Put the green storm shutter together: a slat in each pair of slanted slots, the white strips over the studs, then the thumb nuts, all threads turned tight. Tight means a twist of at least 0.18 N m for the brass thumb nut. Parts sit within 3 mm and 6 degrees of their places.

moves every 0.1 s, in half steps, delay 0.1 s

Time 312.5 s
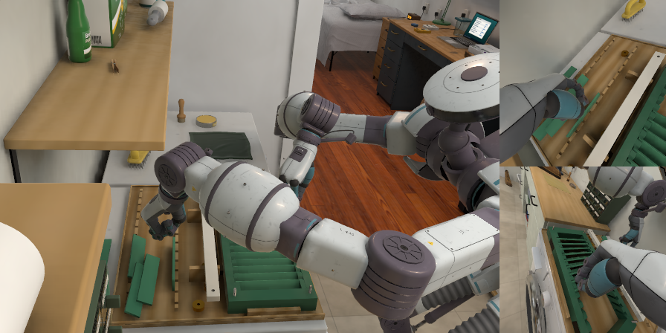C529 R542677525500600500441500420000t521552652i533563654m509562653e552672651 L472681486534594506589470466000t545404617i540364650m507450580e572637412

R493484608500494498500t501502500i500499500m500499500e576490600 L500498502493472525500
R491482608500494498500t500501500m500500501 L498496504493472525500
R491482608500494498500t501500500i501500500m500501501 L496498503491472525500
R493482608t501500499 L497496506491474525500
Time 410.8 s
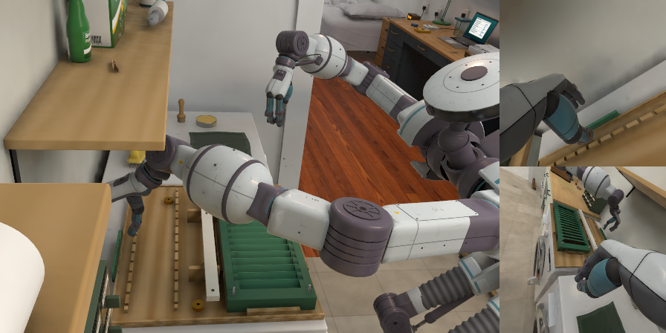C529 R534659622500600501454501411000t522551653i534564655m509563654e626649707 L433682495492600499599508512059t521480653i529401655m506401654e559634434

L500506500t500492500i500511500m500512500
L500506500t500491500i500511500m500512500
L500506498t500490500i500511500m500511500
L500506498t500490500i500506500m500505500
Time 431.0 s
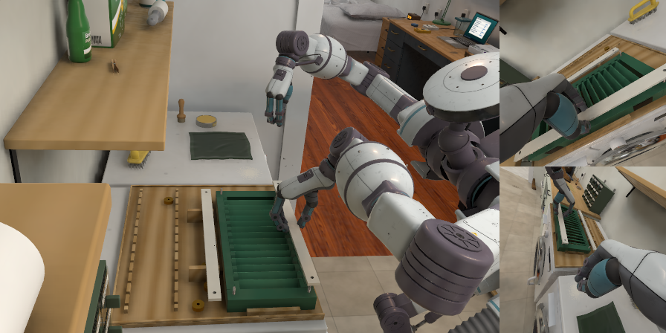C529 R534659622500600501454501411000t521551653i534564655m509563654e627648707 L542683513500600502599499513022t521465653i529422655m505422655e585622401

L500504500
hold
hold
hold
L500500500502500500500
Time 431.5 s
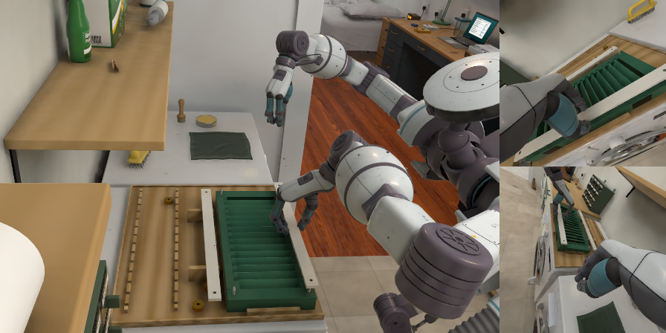C529 R534659622500600501454501411000t522551653i534564655m509563654e627648707 L542684513500600502599500512022t521465653i529422655m505422655e585623400

L500504498
L500510498
L500512498502500500500
L500512500
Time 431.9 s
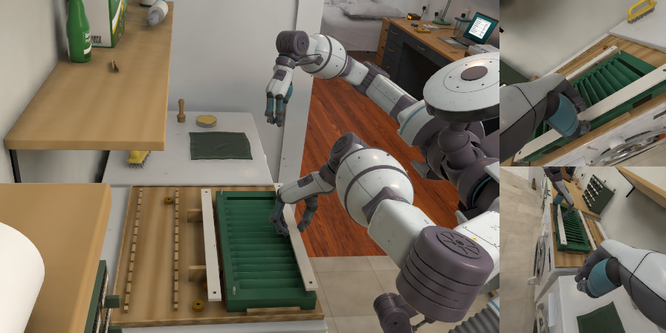C529 R534659622500600501454501411000t522551653i534564655m509563654e627648707 L542686513500600503599500512022t521465653i529422655m505422655e585624400

L500510500
L500510500
L500510500
L500512500
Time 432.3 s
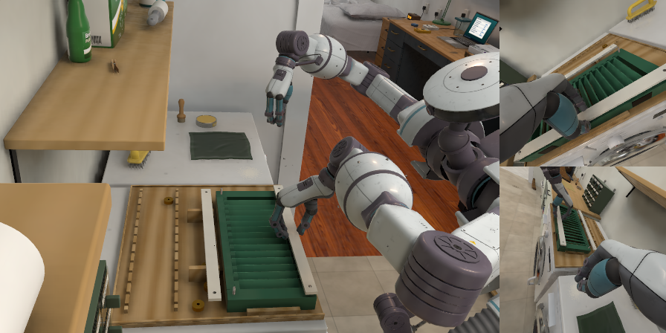C529 R534659622500600501454501411000t522551653i534564655m509563654e627648707 L542688513500600503599500512022t521465653i529422655m505422655e585626399

L500510500e500498500
L500506500
L500502500
hold
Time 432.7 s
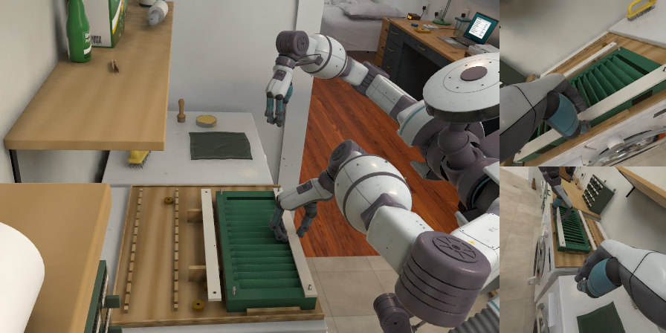C529 R534659622500600501454501411000t522551653i534564655m509563654e626649707 L542690513500600503599500512022t521465653i529422655m505422655e585627399

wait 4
Lt501484496i500511497m501505498
Lt500496499i500503499m500501499
Lt500501500i500499500m500499500
hold
Li500499500m500499500
Lt500501500i500499500m500499500
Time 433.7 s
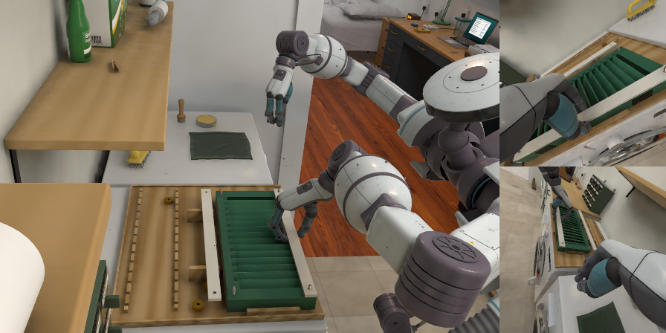C529 R534659622500600501454501411000t521551653i534564655m509563654e626649707 L542690513500600503599500512026t521467653i529420655m505420655e585627399

Lt500503500i500497500m500496500
Lt500506500i500492499m500494500
Li500494499
Lt500502500
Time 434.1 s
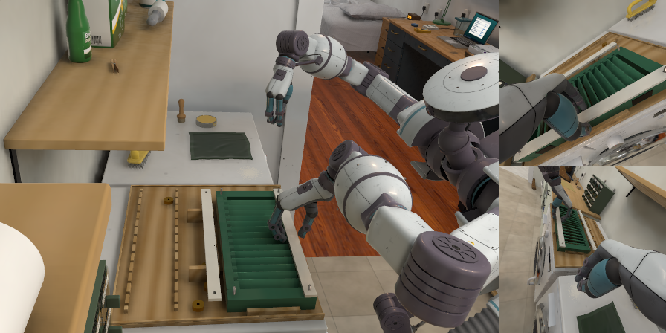C529 R534659622500600501454501411000t522551653i534564655m509563654e626649707 L542690513500600503599500512035t521471653i529415655m505415655e585627399

Lt500499500
Li500501500
Lt500498500
hold
L500494500
L500472500
L492454499
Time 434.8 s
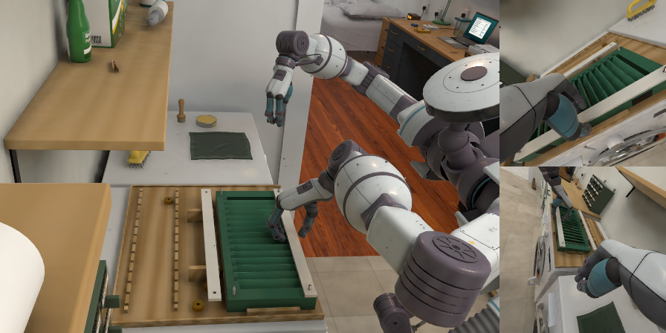C529 R534659622500600501454501411000t522551653i534564655m509563654e626649707 L542690513500600504599500512035t521470653i529414655m505414655e585626399

L472450497498500498500
L446460495e499480506
L418480492498500498500e493488511
L402496490498500498500e484504514
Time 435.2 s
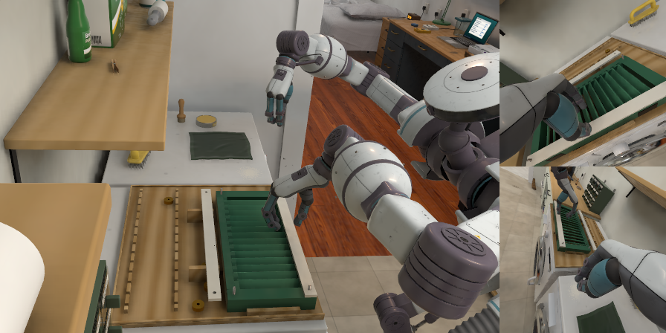C529 R534659622500600501454501411000t522551653i534564655m509563654e627649707 L536680512501600503599499512035t521470653i529414655m505414655e586622400

L397504489498500498500e478514517
L395504489e477508521
L395502489498500500500
L397500489
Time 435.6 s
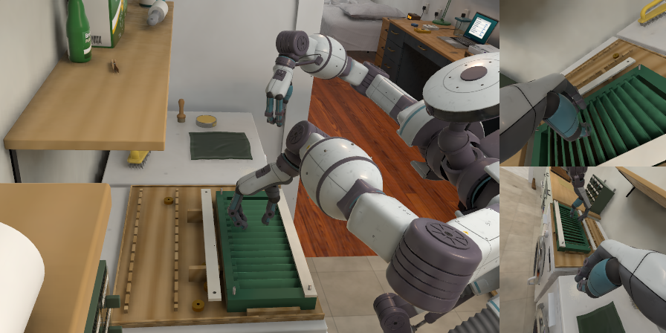C529 R534659622500600501454501411000t522551653i534564655m509563654e626649707 L514680510504600502599496512035t521470653i529414655m505414655e582623404

L399502490498498502500e473510527
L410508491e474504529
L438520495500500502500
L468528498
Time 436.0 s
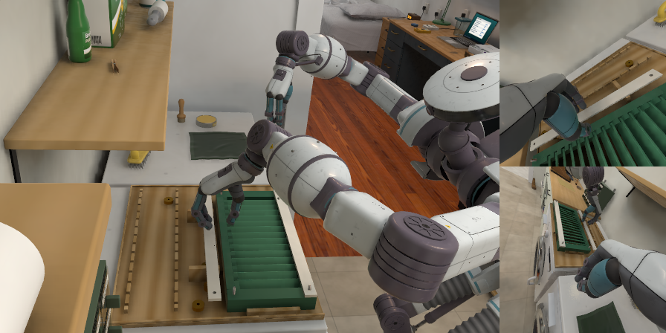C529 R534659622500600501454501411000t521551653i534564655m509563654e626649707 L493680508505600500599495512035t521470653i529414655m505414655e576625410

L488518499500500502500
hold
hold
hold
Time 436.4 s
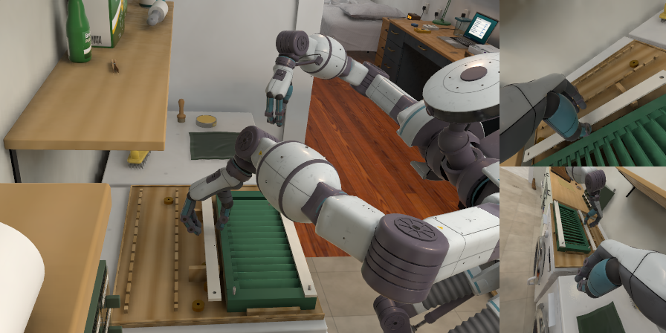C529 R534659622500600501454501411000t522551653i534564655m509563654e626649707 L488684507504600500599496512035t521470653i529414655m505414655e574627411

hold
hold
L498516500
L498532498
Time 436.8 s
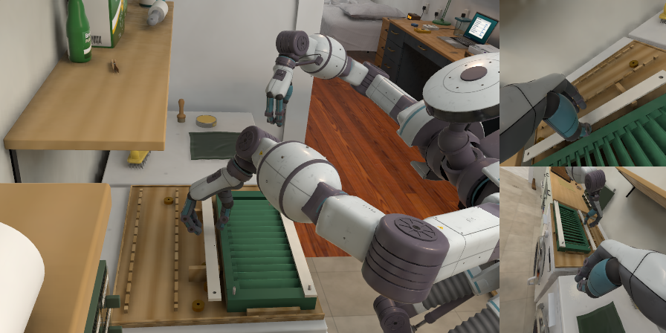C529 R534659622500600501454501411000t521551653i534564655m509563654e626649707 L488684508504600500599496512035t521470653i529414655m505414655e574627411

L498528498
L498514500
L496504500
L494500499
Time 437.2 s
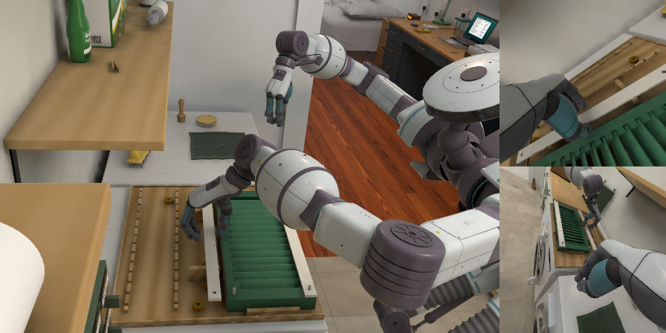C529 R534659622500600501454501411000t521551653i534564655m509563654e626649707 L488689507504600500599496512035t521470653i529414655m505414655e573630411

hold
L498502500
L500506500
L502508500
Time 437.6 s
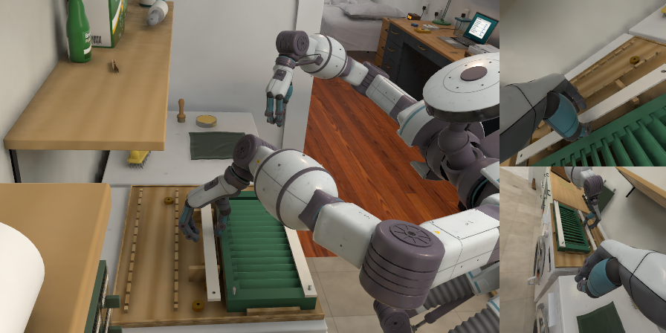C529 R534659622500600501454501411000t522551653i534564655m509563654e626649707 L487689507504600500599496512035t521470653i529414655m505414655e573630411

L502506500
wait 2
Lm501502500
Lt500496500i500504500m501505500
Lt500495500i500505500m500506500
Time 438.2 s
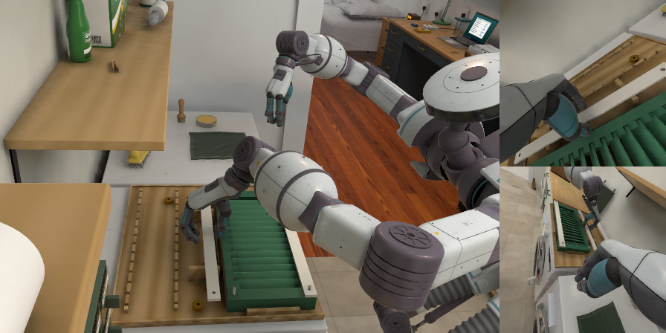C529 R534659622500600501454501411000t522551653i534564655m509563654e626649707 L487690507504600500599496512035t521470653i529414655m505414655e573631411

Lt500495500m500506500
Lt500495500i500505500m500506500
Lt500501500i500505500m500501499
Lt500499500i500501500m500502499
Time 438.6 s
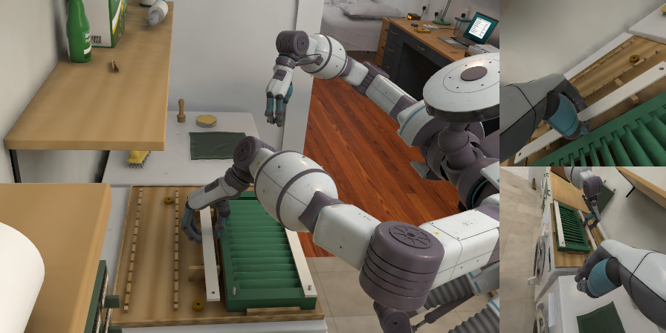C529 R534659622500600501454501411000t521551653i534564655m509563654e626649707 L487690507504600500599496512026t521466654i529419655m506420655e573631411

Lt501488497i500505498m500504498
Lt502478494i500510497m500507498
Lt503473492i500514495m500509497
Lt502476492i500515495
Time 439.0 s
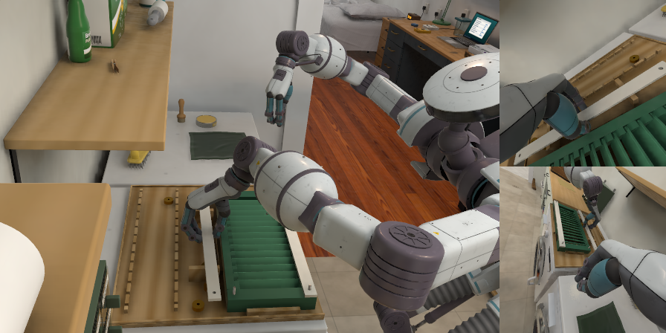C529 R534659622500600501454501411000t522551653i534564655m509563654e626649707 L487690507504600500599496512023t522464653i529421654m506421654e573631411

Lt502476493m501510497
Lt502476492
L500484500e502484502
L500462500
L514452504
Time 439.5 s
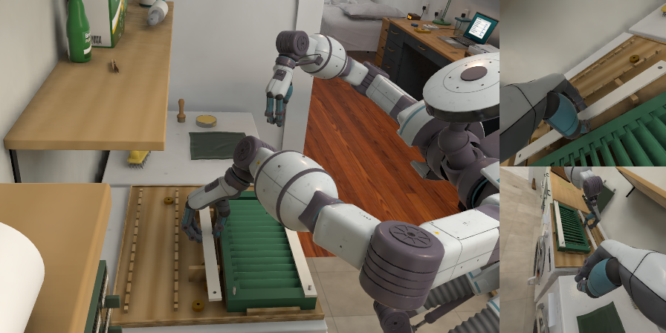C529 R534659622500600501454501411000t522551653i534564655m509563654e627648707 L487689507504600500599496512022t522464653i530421654m506421655e573630411

L533458508
L547470510
L557490511e514488488
L545510510500500500500e509498489
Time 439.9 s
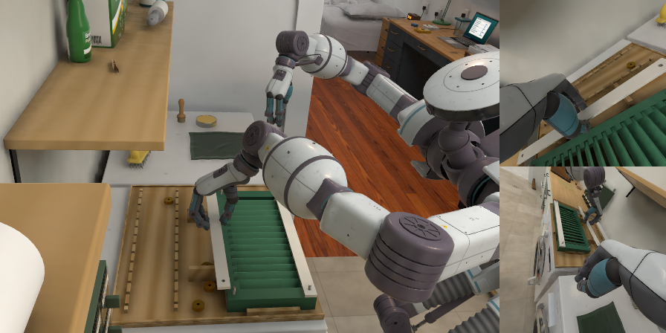C529 R534659622500600501454501411000t521551653i534564655m509563654e627648707 L493680509504600500599496512022t522463653i530421654m506421655e575626410

L524522505e502504496
L508520501
hold
L500500500
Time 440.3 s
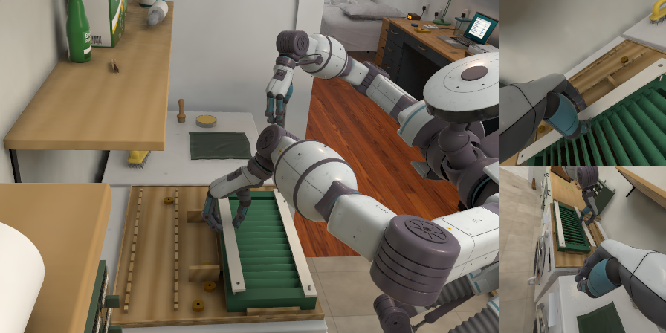C529 R534659622500600501454501411000t522551653i534564655m509563654e627648707 L500683510503600500599497512022t522463653i530421654m506421655e577626409

hold
hold
hold
L500504502498502502500
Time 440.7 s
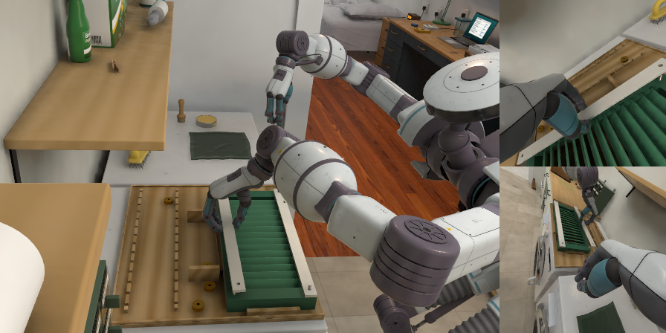C529 R534659622500600501454501411000t522551653i534564655m509563654e627648707 L500683510504600500599496512022t522463653i530421654m506421655e577626409

L500508502494506503500
hold
L500502500
hold
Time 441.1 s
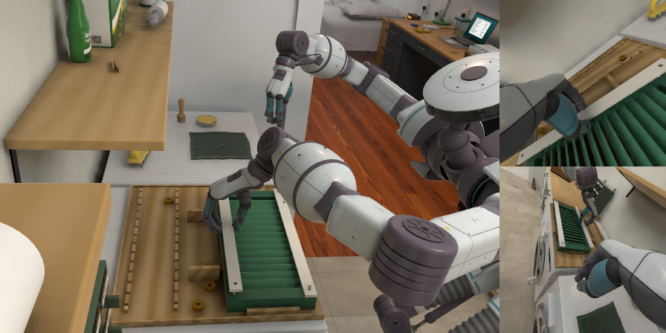C529 R534659622500600501454501411000t522551653i534564655m509563654e627648707 L500684510502600497600498510022t522463653i530421654m506421655e576626409

hold
hold
L500500502498500502500
hold
L502500500
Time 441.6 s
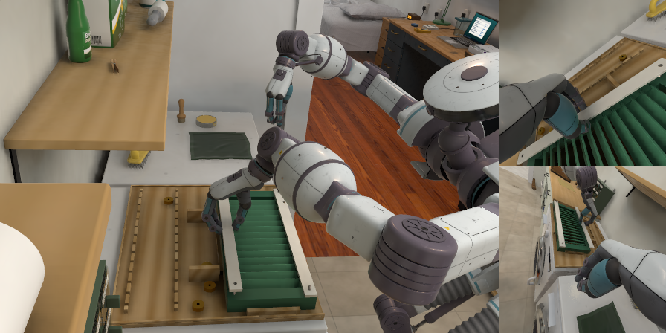C529 R534659622500600501454501411000t522551653i534564655m509563654e627648707 L500685510501600496600499510022t522463653i530421654m506421655e576626409

hold
L500500500
hold
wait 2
L500502500
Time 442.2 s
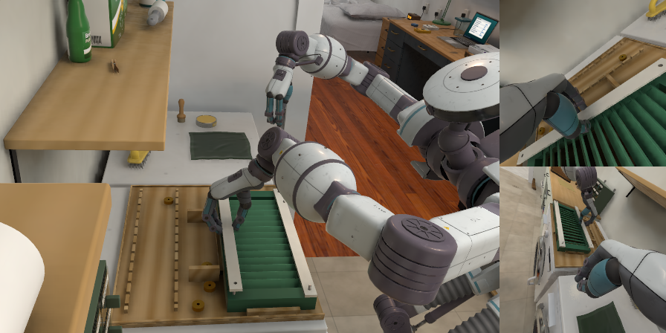C529 R534659622500600501454501411000t521551653i534564655m509563654e627648707 L500685510501600496600499510022t522463653i530421654m506421655e576626409

L500508500
L502512500500502500500
L502512500
L500510498
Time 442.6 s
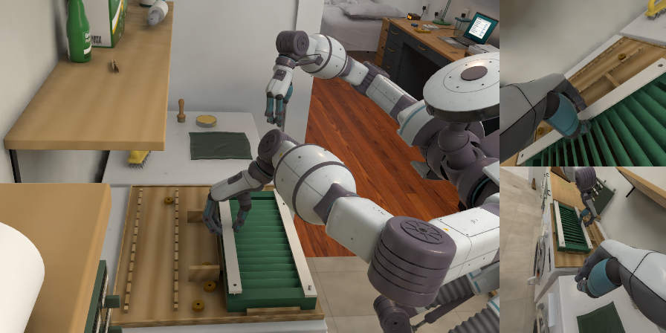C529 R534659622500600501454501411000t522551653i534564655m509563654e627648707 L500686510501600496600499509022t522463653i530421654m506421655e576627409

L500512500
L500512500
L500510500
L500510500
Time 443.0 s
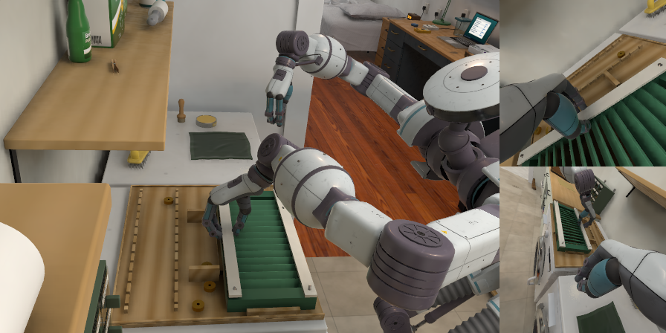C529 R534659622500600501454501411000t521551653i534564655m509563654e627648707 L500689510501600496600499509022t522463653i530421654m506421655e576628409

hold
hold
hold
hold
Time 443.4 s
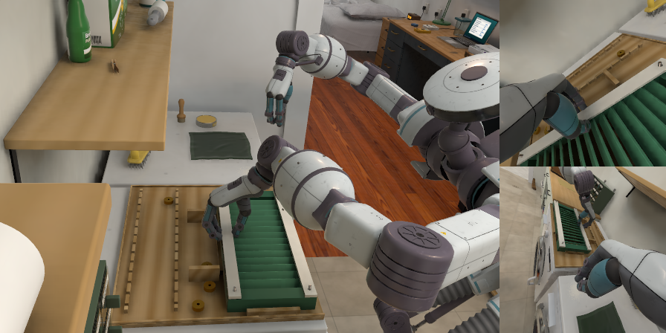C529 R534659622500600501454501411000t522551653i534564655m509563654e627648707 L500690510501600496600499509022t522463653i530421654m506421655e576629409

hold
hold
hold
hold
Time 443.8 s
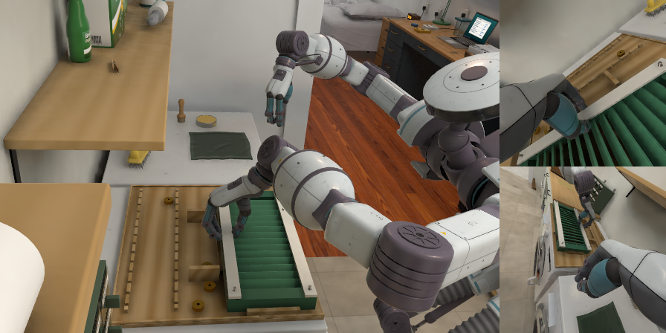C529 R534659622500600501454501411000t522551653i534564655m509563654e627648707 L500690510501600496600499509022t522463653i530421654m506421655e576629409

hold
Lt500488497i500508498m500505498
Lt501500500i500501500m500501500
Lt500501500i500499500m500499500
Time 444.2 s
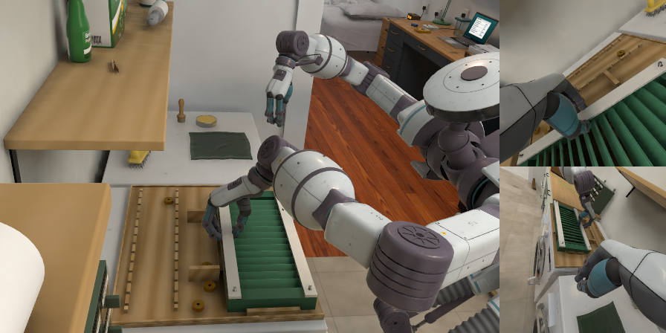C529 R534659622500600501454501411000t522551653i534564655m509563654e627648707 L500690510501600496600499509023t522464653i530421654m506421655e576629409

hold
Lt500500499i500499500m500499500
Li500499500m500499500
Lt500504500i500495500m500494500
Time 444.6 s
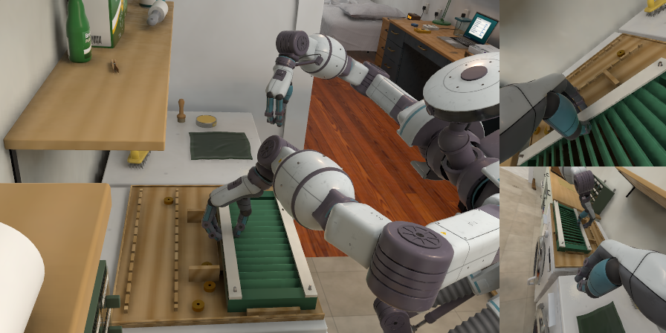C529 R534659622500600501454501411000t521551653i534564655m509563654e627648707 L500690510501600496600499509026t522466653i530419655m506419655e576629409

Lt499508500i500491499m500492499
Lt499507500i500494500
Lt500503500
L500502500m500499500
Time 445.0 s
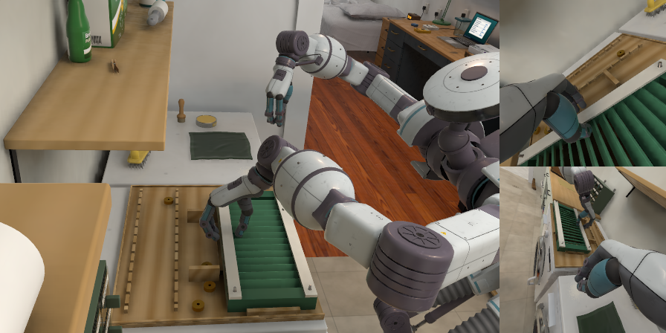C529 R534659622500600501454501411000t522551653i534564655m509563654e627648707 L500690510501600496600499509041t521473653i530411654m506412655e576629409

hold
hold
hold
L500488500t499499501
L500468500e504478502
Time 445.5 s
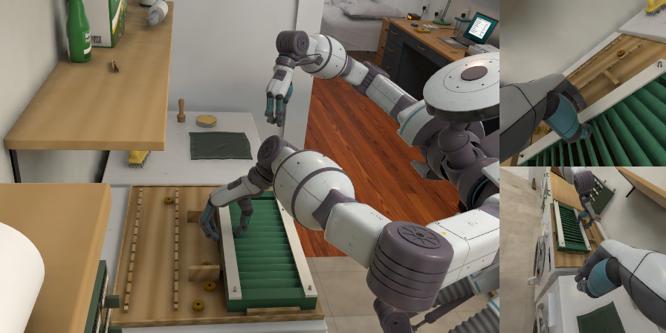C529 R534659622500600501454501411000t522551653i534564655m509563654e627648707 L500690510501600496600499509040t522472653i530412655m506411655e576629409

L500452500e506470503
L500450500e506472503
L500466500
L498482500t500501499
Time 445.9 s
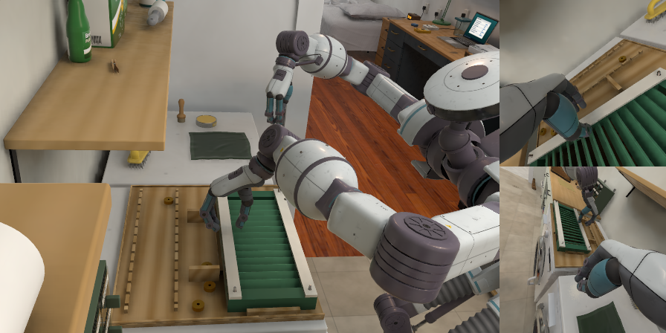C529 R534660622500600501454501411000t522551653i534564655m509563654e627648707 L500682510501600496600499509039t521472654i530412655m506411655e577624409

hold
hold
hold
Lt500501501i500498501
Lt500509502i501488502m500494501
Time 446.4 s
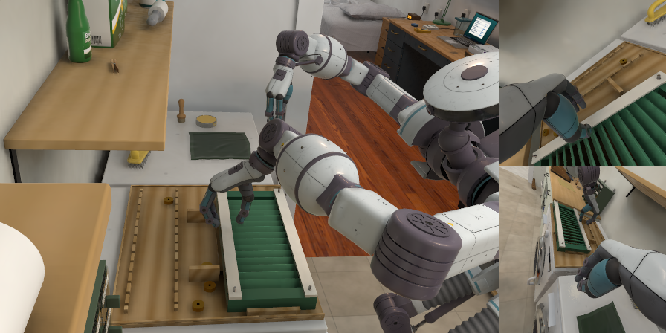C529 R534659622500600501454501411000t521551653i534564655m509563654e627648707 L500679510501600496600499509040t521472653i530412655m506411655e577623409

Lt500524502i502476502m501480502
Lt501531500i503465499m502470502
Lt501531497m503467499
Lt501521497m502476498
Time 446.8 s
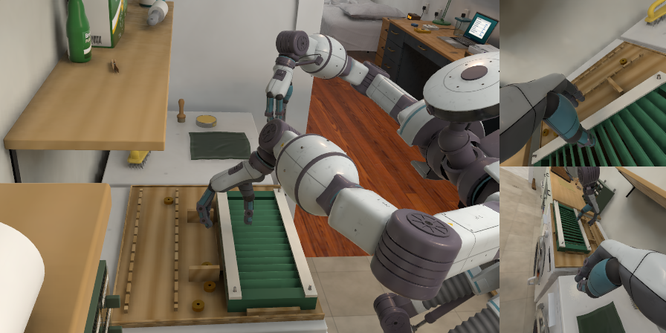C529 R534659622500600501454501411000t522551653i534564655m509563654e627648707 L500680510501600496600499509093t521498655i532381657m507388657e577623409

Li501494498
Li501496499
hold
R496502498m501500500 L500500498t499493501i500501500m500502499
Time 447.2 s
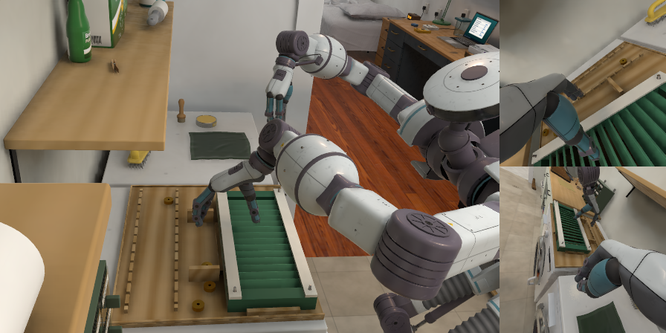C529 R534659622500600501454501411000t522551653i534564655m509563654e627648707 L500680510501600496600499509119t522513652i533372654m509370655e577623409

R484504486500498500500t500495501i501507501m501507501 L497500490500504500500t499490502i500506501m500505500
R465508472500494500500t500484501i502519502m500513501 L495500477500508500500t500487501i500510501m500509500
R445514455500492500500t500478501i500518501m500518501 L490500467500510500500t500488500i500510500m500510500
R431518441500490500500t500482500i499517499m499515499e390556458 L489502458502512500500t500489500i500510500m500511500
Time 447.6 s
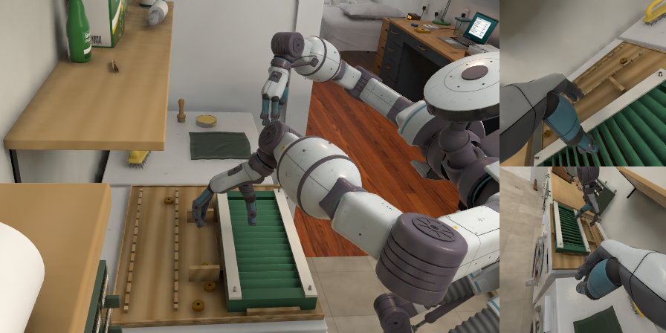C529 R529661618500600500457500410010t522542654i535575656m509572655e620653705 L500679507501600496600499505103t521502654i533380655m509377655e578624407

R423520436500488500500i499510499m500513500 L490500452502516500500t500490500i500510500m500511500
R423518436500488502500i499506499 L488498446502518500500t500490500i500510500m500511500
R423518434500488502500 L489498442502518500500t500489500i500510500m500511500e539514460
R421518436500488502500 L489498442502518498500t500489500i500510500m500511500e539512462
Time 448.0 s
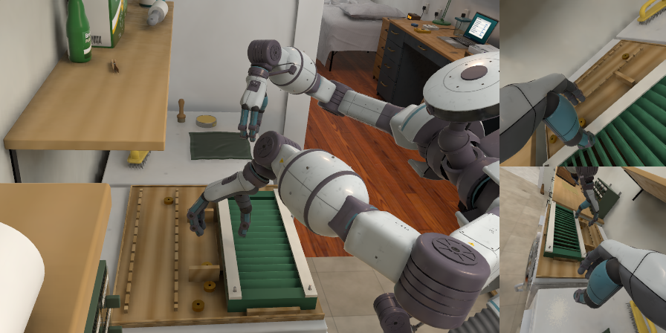C529 R512665604500600500465500406038t522529653i534588655m509587655e596665694 L497679496501600497600499493077t522489653i533392655m509390655e585627399

R421518436500488502500 L489498444502520498500t500490500i500510500m500511500e539512464
R421520436502488502500 L487500444502520500500t500492500i500511500m500512500
R421520434502488502500 L489500442502518500500t500492500i500511500m500512500
R421520436500488502500e428508429 L489498442502518500500t500502500i500501500m500501500
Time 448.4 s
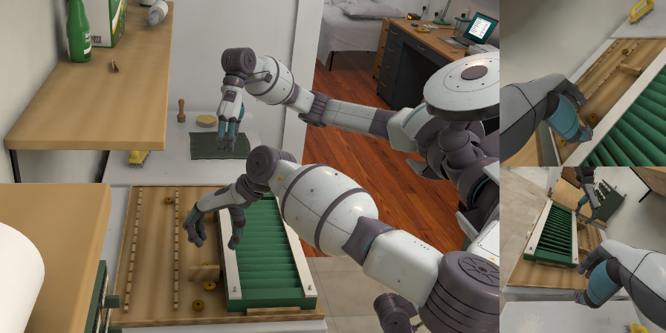C529 R495669590500600500474500403039t522528653i533588655m509587655e575671679 L494679484501600497597499478053t521478653i533405655m509404655e593630392

R421518436500488502500 L487498444502518500500t500494499i500504499m500503499
R423518438500490502500 L487498444502518500500t500501500i500503500m500502500
R421520436500490502500 L489500442500520500500t500496500i500505500m500505500
R421520436500488502500 L489500442500520500500t500501500i501500500m500501500e524508483
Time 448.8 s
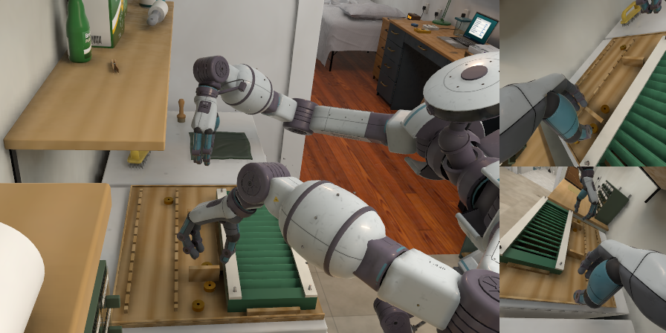C529 R478673575501600500482500402039t522528653i533588655m509588655e559672662 L492678472500600499593499464045t521475653i533410655m509409654e600634386

R421520436500488502500 L487500444502518498500t501490499i500504499m500504499
R425520438500488502500 L488500446502518498500t500499500i500501500m500502500
R432528445500490502500 L490506452500518500500t500498500i500502500
R443536457500492504500 L491512461500516500500t500493498i499504499m500504499
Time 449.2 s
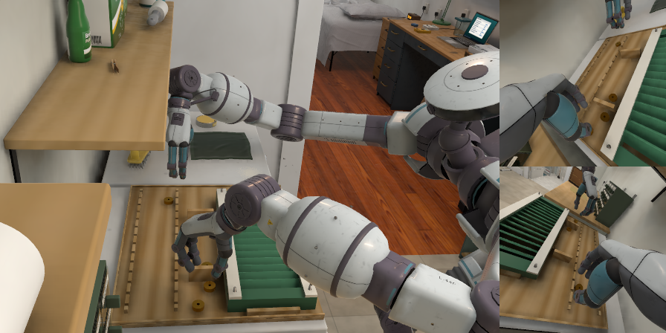C529 R462678561501600500492500400039t522528653i533588655m509588655e547671642 L489679460501600499587499451037t522470653i534413654m509412654e604637383

R465548476e487508472 L495518473502510500500t500501500i500499500m501500500
R483556492 L498524482i500499500e507510495
R494552501500500502500 L499528490m500498501e504508497
R498542502 L498528496500500500500e502504498
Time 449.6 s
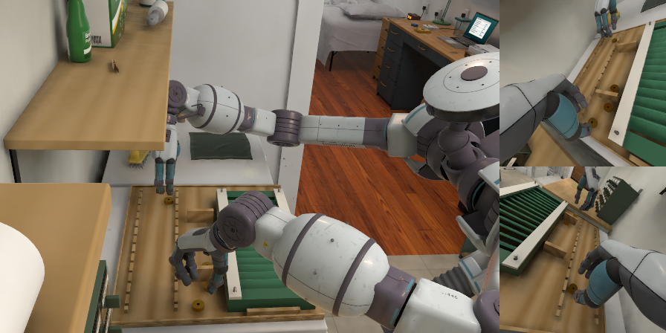C529 R455688556500600500495500400039t522528653i533588655m509588655e543672634 L488683454500600500584500445037t522471653i533413654m509413654e606640381

R500524502 L500534498e498510500
R500508500 L500532498
L500528500
L500518500
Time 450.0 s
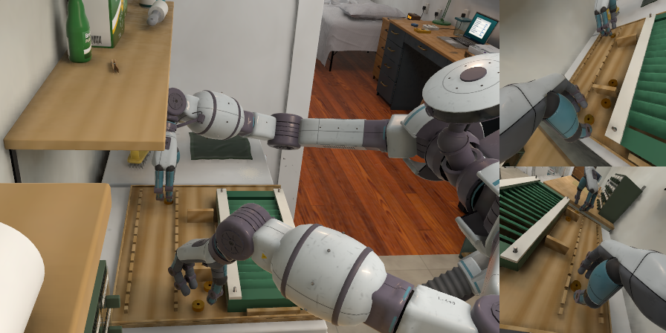C529 R455693556500600500495500400039t522528653i533588655m509588655e544675634 L488690454501600500584499445039t522472653i534413654m509412655e606642381

L502510500
hold
L500500500
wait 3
Re503478512
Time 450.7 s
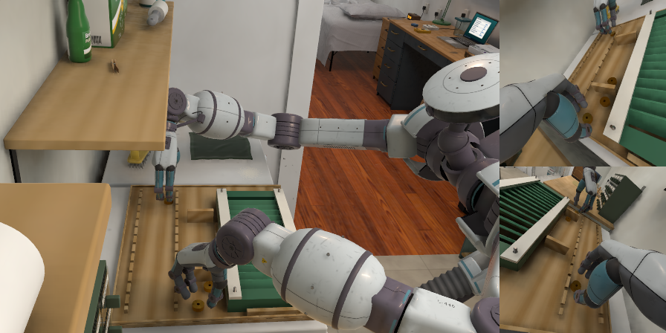C529 R455692556500600499495499400039t522528653i533588655m509588655e544675635 L488692454501600500584499445039t522472653i534413654m509412655e606643381

Re503456525
Re503450527
Re501454522
Re504454521
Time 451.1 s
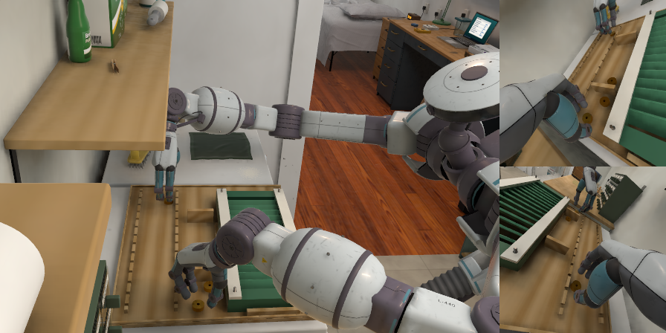C529 R455693556500600500495500400039t522528653i533588655m509588655e544668638 L488692454501600500584499445039t522472653i534413654m509412655e606643381

R500500500e502450518
Re504454517
Re504454515
Re503452510
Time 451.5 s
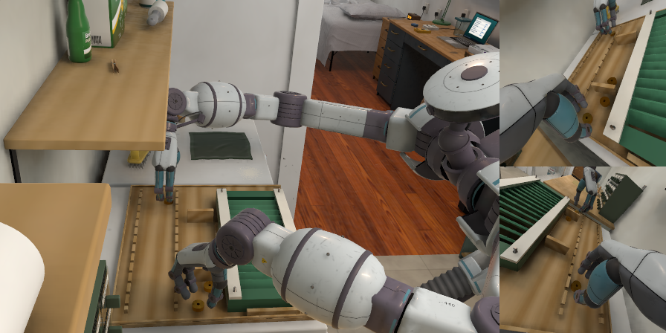C529 R455693556499600500495500400039t522528653i533588655m509588655e545658642 L488692454501600500584499445039t522472653i534413654m509412655e606643381

Re501454506
Re502454504
Re503460504
hold
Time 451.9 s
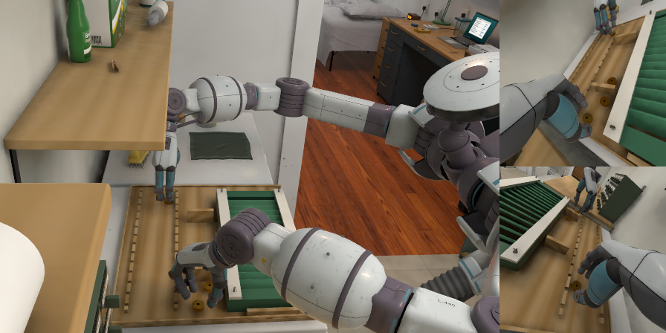C529 R455693556499600500495500400039t522528653i533588655m509588655e546647644 L488692454501600500584499445039t522472653i534413654m509412655e606643381

hold
hold
R502502500 L500502500
R504508500500500498500 L500508502
